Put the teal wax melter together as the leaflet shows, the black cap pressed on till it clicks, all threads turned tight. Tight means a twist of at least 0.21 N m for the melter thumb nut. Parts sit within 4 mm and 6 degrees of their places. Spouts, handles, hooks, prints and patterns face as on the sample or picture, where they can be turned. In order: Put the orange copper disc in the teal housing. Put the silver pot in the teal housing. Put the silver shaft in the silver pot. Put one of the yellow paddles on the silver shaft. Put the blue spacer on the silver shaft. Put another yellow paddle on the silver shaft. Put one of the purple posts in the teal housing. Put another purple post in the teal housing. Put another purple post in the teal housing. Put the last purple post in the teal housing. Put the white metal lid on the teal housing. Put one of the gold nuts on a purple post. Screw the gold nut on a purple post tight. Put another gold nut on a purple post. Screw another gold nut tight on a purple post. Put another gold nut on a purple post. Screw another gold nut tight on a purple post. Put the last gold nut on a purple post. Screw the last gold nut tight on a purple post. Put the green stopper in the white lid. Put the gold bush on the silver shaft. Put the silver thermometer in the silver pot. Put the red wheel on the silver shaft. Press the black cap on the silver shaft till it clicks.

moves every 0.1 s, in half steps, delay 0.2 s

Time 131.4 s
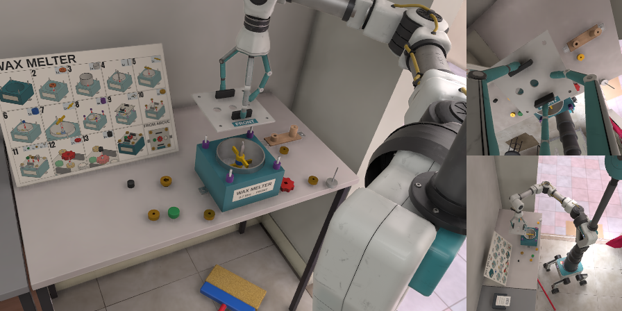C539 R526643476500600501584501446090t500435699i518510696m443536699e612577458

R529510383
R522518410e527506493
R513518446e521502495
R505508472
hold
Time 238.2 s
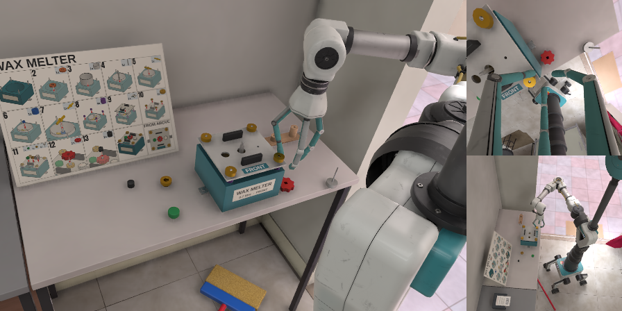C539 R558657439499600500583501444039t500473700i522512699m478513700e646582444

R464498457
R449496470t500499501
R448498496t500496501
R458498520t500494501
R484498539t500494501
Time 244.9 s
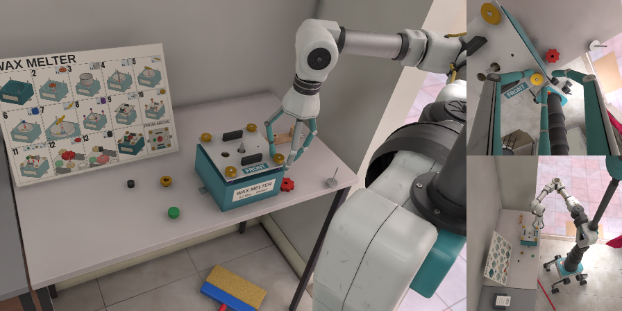C539 R553657439499600500583501445043t500468701i522512699m478513700e644582445

R491498447t500505499
R464498454
R446496470
R448498496t500497501
R458498520t500494501
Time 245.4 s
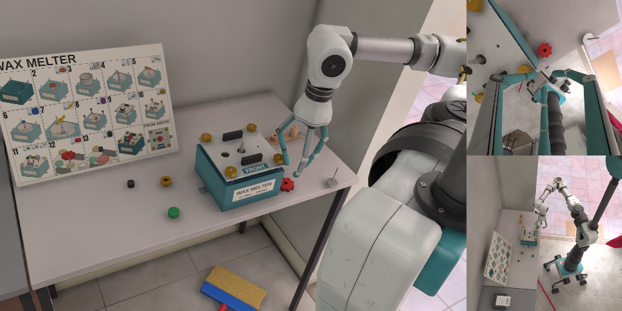C539 R558658433499600500583501444035t500479699i522512699m478513700e646582444

R484498539t500495501
R508498549t500494501
R536498546
R554500530
R556500499t500505500
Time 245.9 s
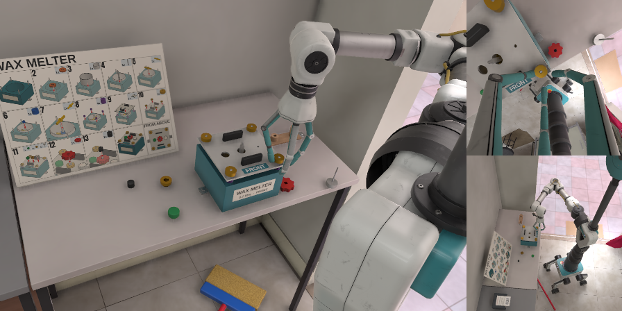C539 R551657435499600500583500445040t500471700i522512699m478513700e639583448

R544498473t500507499
R519498454t500507499
R491498447t500506499
R463498453
R448498469
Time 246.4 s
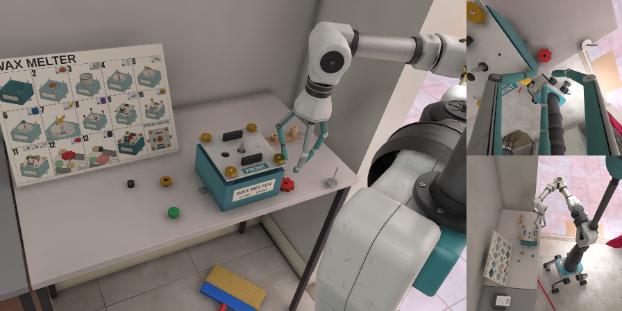C539 R560658437499600500583501444039t500474700i522512699m478513700e649582442

R449498497t500497500
R456498522t500495501
R470498541t500495501
R480498551t500493501
R492498543
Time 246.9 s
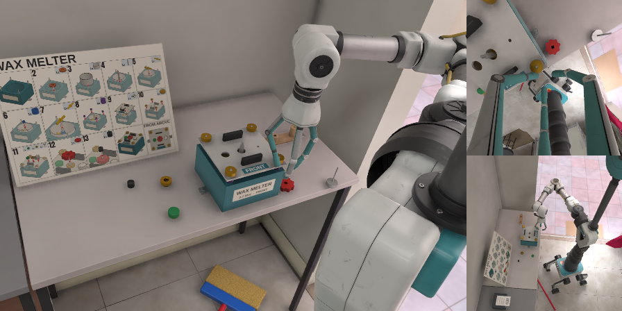C539 R553658431500600500583500444034t500480698i522512699m478513700e639583448

hold
Rt500501500
hold
hold
Rt500501500
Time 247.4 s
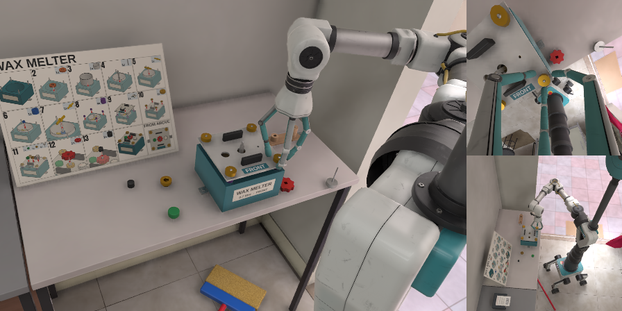C539 R549658440499600500583500444039t500474699i522512699m478513700e638583449

R499498496500492500500m501500500
R500496493500478500500
R500494493500450500500e506492498
R501494494500414500500
R500496497500386500500
R500498497500370500500
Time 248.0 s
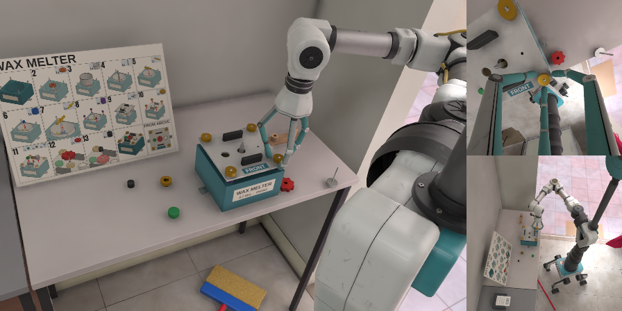C539 R549657439500600500591500459038t500475699i522512699m479513700e638583449

R499498498500364500500
R499498498501362502500
R499498498501360502500
R500496497501360502500
R500496497500360500500
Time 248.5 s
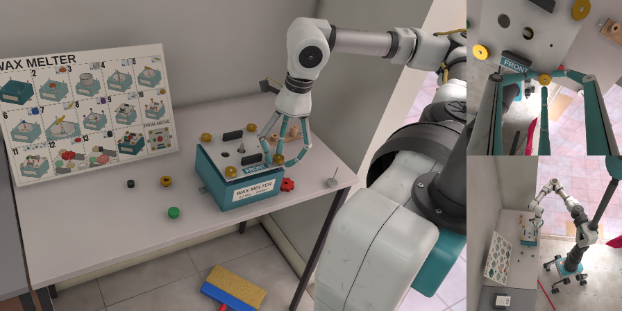C539 R549657439500600499587501548038t500475699i522512699m479513700e637583449

R500498497500360500500e503496498
R499498498500360500500
R499498498500360500500
R499498498500362500500
R500498497500362500500
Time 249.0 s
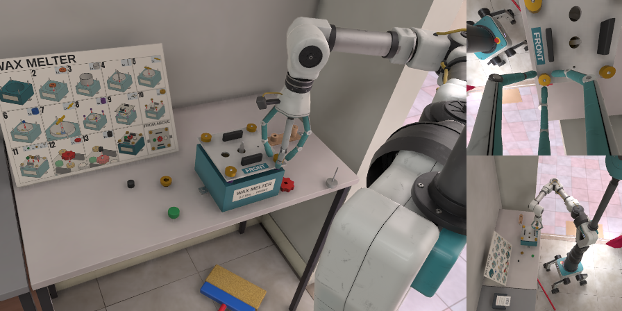C539 R549657439500600499506501600038t500475699i522512699m479513700e637583449

R500496497500362500500
R500496497500360500500
R499498496500384500500t500505500i497497500m505497499
R498498497500426500500m505497500
Rt500505500i496498500m504497500
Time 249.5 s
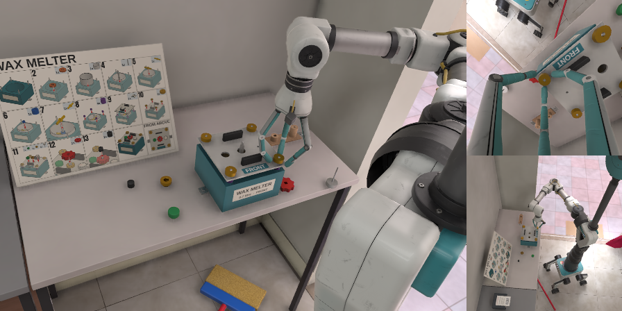C539 R550657439500600499420501560037t500475699i521512699m479513700e637583449

Rt500505500i496498500m504497500
Rt500505500m505497500
Rt500499500i496498500m501500500
Rt500506498i493496498m508495497
Rt500513495i485491494m517490493
Rt500517494i482489492m521488491
R500498497t500515495m520489492
R500498497500504500500t500512497i486491495m516491494e508492497
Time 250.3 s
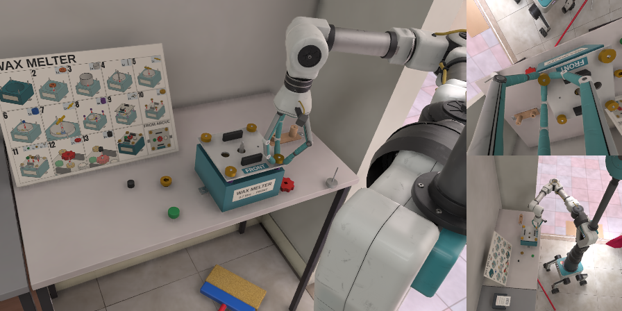C539 R549657439500600499409501541024t500482699i515509700m484509700e637583449

R500498497503514500500
R500496497503532500500
R500498497503566500500t500512496
R500498497500600500500
R500498497500622500500
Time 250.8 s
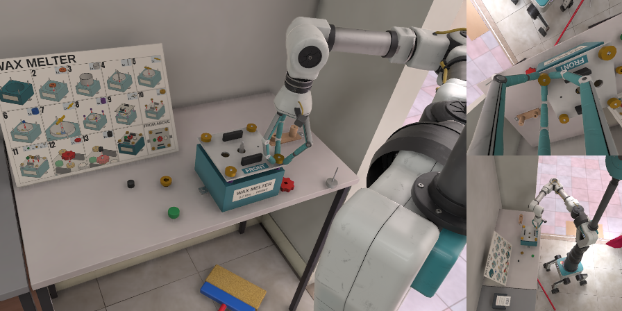C539 R549657439500600500412500547022t500483699i515508699m485509699e637582449

R500498497500630500500i484493494m514489494
R500498497500634500500
R500498497500634500500
R500496497500634500500
R500496497500634500500e508494497
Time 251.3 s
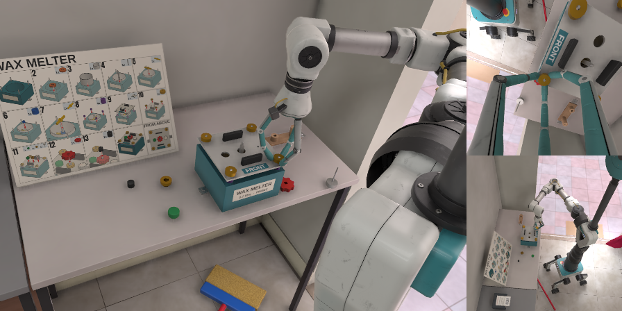C539 R549657439500600500473500596022t500483699i516508699m485509699e637583449

R500498497500636500500
R499498496502636499500
R501496494502636499500
R501496494500634500500
R502496496500634500500i483493494m514488494
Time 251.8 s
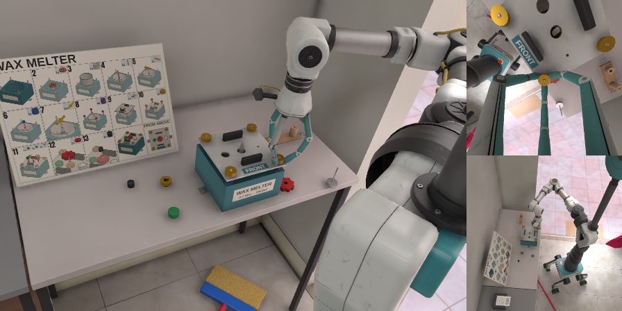C539 R549657439500600499564500577022t500483699i516508699m485509699e637582449

R502496496500634500500
R499498496500636500500t500513496i481492493m515487493
R499498496500636500500t500516495i479491492m518487492
R499496496500634500500t500517494i477490490m520485491e508496497
R499496496500632500500
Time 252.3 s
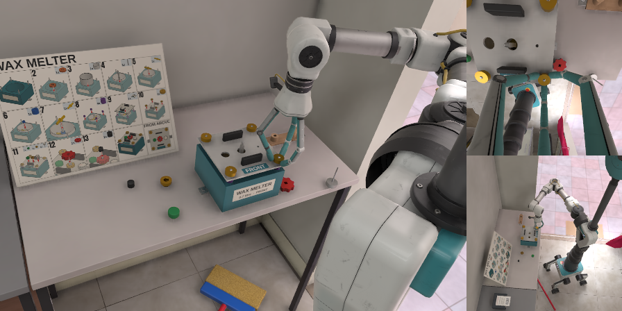C539 R549657439500600499600500492022t500482699i515508699m485508699e638583449

R499496496500618500500i477490491
R499496496500602500500t500514496i481492493m517487493
R499496496500582500500t500516495i478491492m519486492
R499496496500570500500t500517494i478490491m520485491
R499496496500562500500t500512496i484494494m514489494
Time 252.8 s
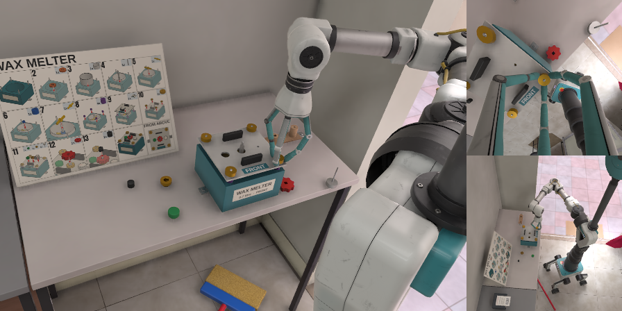C539 R549657439499600500557500418022t500483699i515508699m485508699e638583449

R499496496500558500500i483493494m515488494
R499496496500558500500t500515496i481492493m517487493
R499496496500556500500t500517495i478491492m519485492
R499496496499546498500t500518494i476491491m519484491
R500496497499534498500i476492491
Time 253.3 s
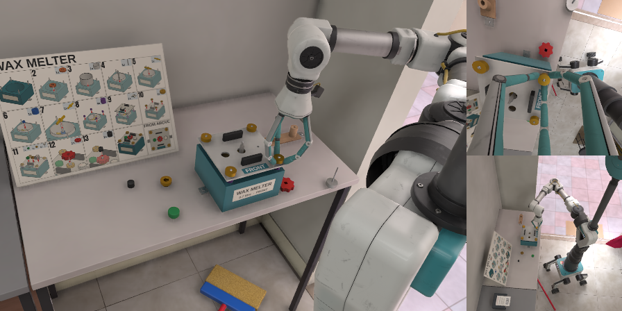C539 R549657439499600500514500401022t500482699i516507699m486509699e638583449

R500498497500494500500t500517494
hold
hold
hold
hold
